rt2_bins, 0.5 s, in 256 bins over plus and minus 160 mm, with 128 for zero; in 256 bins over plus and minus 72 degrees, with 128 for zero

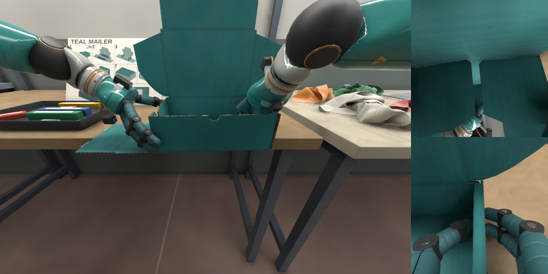R 567 -129 833, 73 5 -68, 7 -100 1, 6, tips 0 -11 144, 12 12 146, -12 12 146. L 506 97 834, 8 -81 -58, 99 0 13, 126, tips 0 92 134, 12 -91 136, -12 -91 135. Base. Head 0 28. Camera 189 0 963, 88 0 -47, 0 -100 0

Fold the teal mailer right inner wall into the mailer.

0 128 128 128 128 128 128 225 128 122 129 128 135 129 128 134 129 128 128 128 128 128 128 1 128 128 128 128 128 128 128 128 128 128 128 128 128 128
